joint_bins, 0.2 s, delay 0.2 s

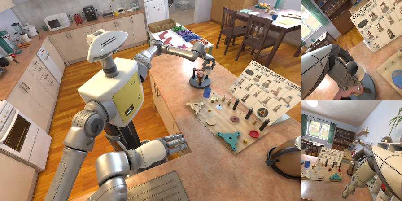R joints 11 70 10 138 -87 45 -158, 410 -167 417, 18 61 -77, 74 43 52, 104, tips 9 -10 133, 25 112 135, 7 113 135, -11 113 131. L joints -32 75 24 118 45 -69 64, 416 689 216, 1 0 -100, -71 -71 -1, 49, tips 13 -18 134, 26 -83 135, 7 -84 135, -11 -46 60. Torso joints 882. Base. Camera 529 -396 927, -40 58 -71, 88 45 -13

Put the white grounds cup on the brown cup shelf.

128 128 128 128 128 128 128 255 128 128 128 128 128 128 128 128 128 128 128 128 118 123 136 122 129 135 121 85 128 128 128 128 128 128 128 128 128 128 128 128 128 128 128 128
